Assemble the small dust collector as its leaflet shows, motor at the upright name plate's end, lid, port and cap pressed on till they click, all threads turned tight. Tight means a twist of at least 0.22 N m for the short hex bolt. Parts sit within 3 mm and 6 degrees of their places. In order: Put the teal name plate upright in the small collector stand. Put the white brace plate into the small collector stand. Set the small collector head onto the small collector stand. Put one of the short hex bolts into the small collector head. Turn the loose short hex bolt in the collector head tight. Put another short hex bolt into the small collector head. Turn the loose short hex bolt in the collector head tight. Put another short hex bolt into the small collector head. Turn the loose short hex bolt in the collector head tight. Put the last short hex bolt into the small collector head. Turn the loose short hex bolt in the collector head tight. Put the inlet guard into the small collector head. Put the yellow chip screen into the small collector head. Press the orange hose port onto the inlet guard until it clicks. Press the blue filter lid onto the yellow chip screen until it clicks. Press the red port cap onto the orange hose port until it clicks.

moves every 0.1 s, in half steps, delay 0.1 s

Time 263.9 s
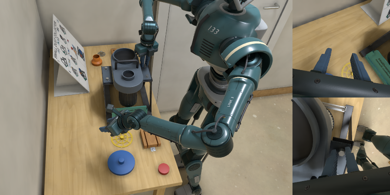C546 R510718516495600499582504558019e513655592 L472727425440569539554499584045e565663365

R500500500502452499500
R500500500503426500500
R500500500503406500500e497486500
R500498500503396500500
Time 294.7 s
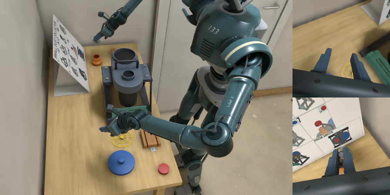C546 R436729586429570504504498600011e526641606 L472727425440569539554499584045e565663365

R517432427500496500500e528500519
R522434424498496501500e523504516
R526436421500494500500e515512511
R530440421500494500500e510510508
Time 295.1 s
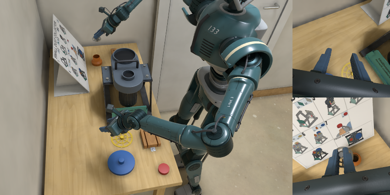C546 R440714570429570502502499600011e532640610 L472727425440569539554499584045e565663365

R532446419500492500500e497506500
R535450417500492500500
R539454417500492500500
R541454415498490501500
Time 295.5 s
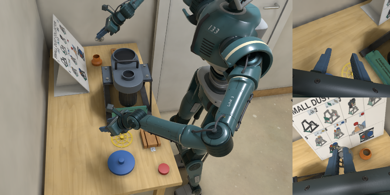C546 R448702552429571498496499600011e532641610 L472727425440569539554499584045e565662365

R542458417500490500500
R544462416499492498500
R545466415500492500500e461476469
R548468415500490500500e458472461
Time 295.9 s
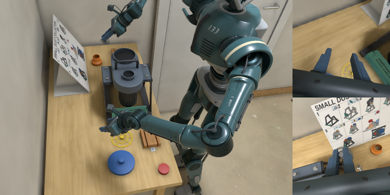C546 R457693533430571493489499599011e526639606 L472727425440569539554499584045e565663365

R549470417500490500500
R553474415500492500500
R554478413500492500500
R556482412500492500500
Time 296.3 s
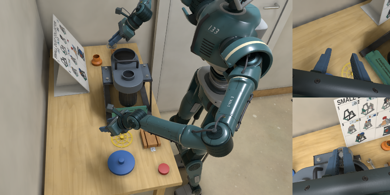C546 R469687514430570488483499598011e516633596 L472727425440569539554499584045e565663365

R557488414499494498500
R559496417499494498500e453478408
R557504421
R556520429500498500500
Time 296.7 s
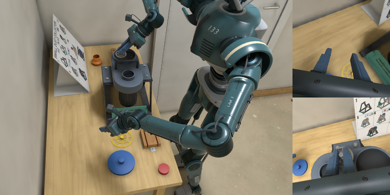C546 R482685495431570485478500598011e505629578 L472728425440569539554499584045e565663365

R550534443
R539544461
R529546475
R516538489
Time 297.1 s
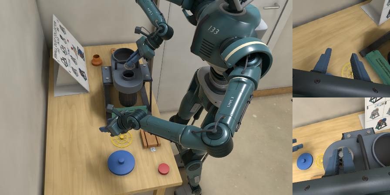C546 R491691485431571484478500597011e498631559 L472727425440569539554499584045e565663365

R508526497
R503514500
hold
hold
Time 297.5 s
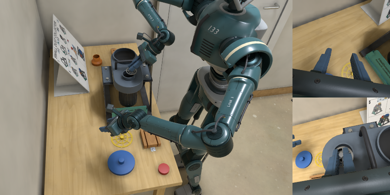C546 R493698483431571484478500597011e497636555 L472727425440569539554499584045e565663365

R500500500502500499500
R497502500502500496500
R493502497501500492500
R492504499502500489500
R492506499504500488500
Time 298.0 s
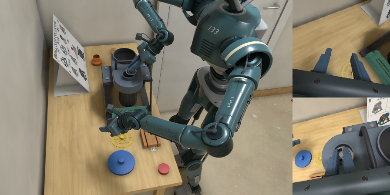C546 R493698483433573485478500597011e497635555 L472727425440569539554499584045e565663365

R492506499504500488500
R492504499504500488500
R492504499504500488500
R494508499501500492500
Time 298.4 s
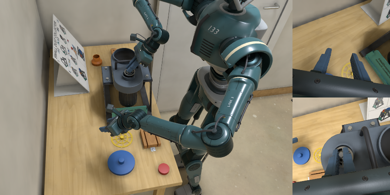C546 R491699483440579487478499597011e497635557 L472727425440569539554499584045e565663365

R497510500
R497510500
R497508500
R497510500
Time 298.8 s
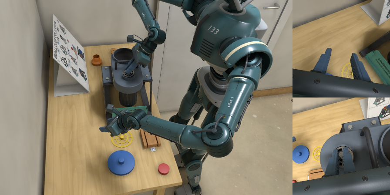C546 R490701482443581488478499597011e497636558 L472727425440569539554499584045e565663365

R497510500
R497510500500500503500
R500508500500500507500
R501508502499500508500
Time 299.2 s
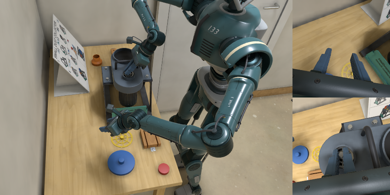C546 R489703482443581488477499597011e497637558 L472727425440569539554499584045e565663365

R503508500498500511500
R503508500497500517500
R503506500495500518500
R503506500495500513500
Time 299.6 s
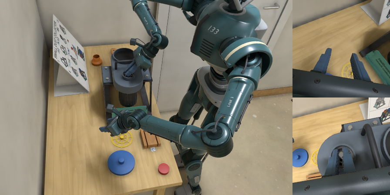C546 R490705482435575486478498597011e496639555 L472727425440569539554499584045e565663365

R500506500
R500506500501500502500
hold
hold
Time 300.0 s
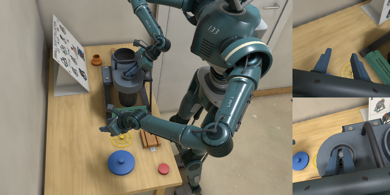C546 R490706482431570485478499597011e496641554 L472727425440569539554499584045e565663365

R500502500502500499510
R500500500
R500498500
hold
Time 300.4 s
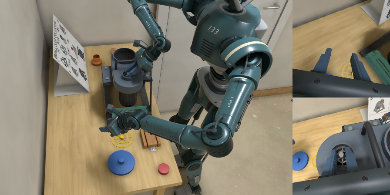C546 R490706482431571485478498597021e496641554 L472727425440569539554499584045e565663365

hold
hold
R501494502 L506508501
R504488502 L513516505499500498500
R508478501 L522530511
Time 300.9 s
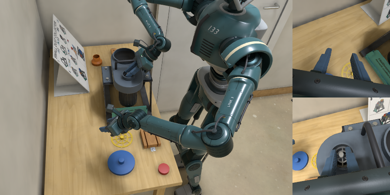C546 R490705483431571485478498597021e496640554 L473728426440569539554499584045e566663365

R507468503 L532544514498500497500
R493460505 L541556517497500495500
R475458510500500500540 L548564523497500495500
R453462520500500500540e513466550 L552568525497500495500
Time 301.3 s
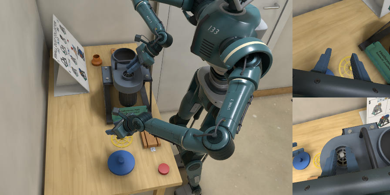C546 R491699483431571486478498597021e497636556 L480737428441572538554499584045e568668366

R432468532500500500540 L549566522497500495500
R427480549500500500540 L544558521499500496500
R429490562499500498537 L537550518499500496500
R433496571 L525534512
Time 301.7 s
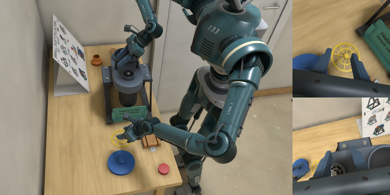C546 R478692490431571486478498597047e501631569 L490751433444574537554499584045e572677368

R439504577 L516520506499500498500
R445512582502500499500 L507510503
R450520586500500497500
R454526591 L500500500
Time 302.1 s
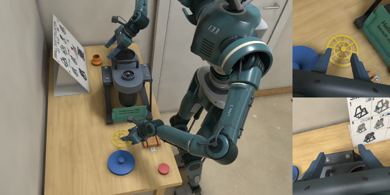C546 R465692505431571485478498597075e510633588 L494756435445575536554498584045e574681369

R458530593499500498500
R462534592
R464538588500500497500e546512541
R467542589e541512535 Le496496498
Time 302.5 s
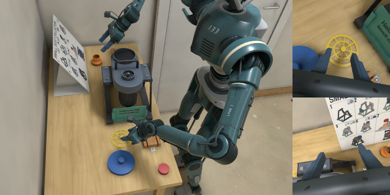C546 R454699528433573485477499597075e522638602 L494756435445575536554498584045e574681369

R470544589e538516530
R476550588
R477556586500500497500
R480560583e523524516 Le502500499
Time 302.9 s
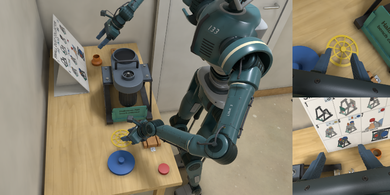C546 R448708545434574486477499597075e530641608 L494756435445575536554498584045e573680369

R484564582
R488570581502502499500
R489570576
R493574571e498522497
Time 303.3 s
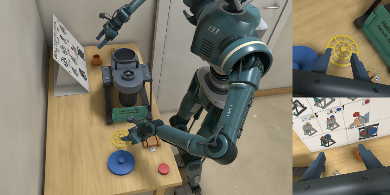C546 R444723566435575486477499597075e534645611 L494756435445575536554498584045e573680369

R498578567499500498500e494526495
R501572558
R500562546
R501546533
